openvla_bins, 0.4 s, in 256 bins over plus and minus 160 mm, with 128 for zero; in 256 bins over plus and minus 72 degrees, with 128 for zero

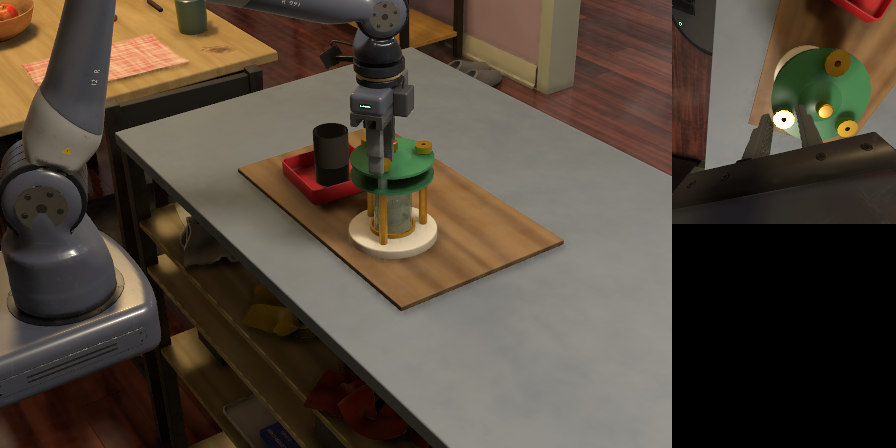R 64 -92 1441, 4 85 52, 38 -49 78, 32. Base. Camera 842, -4 -85 -52

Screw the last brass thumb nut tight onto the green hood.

128 128 128 128 128 128 0 128 128 128
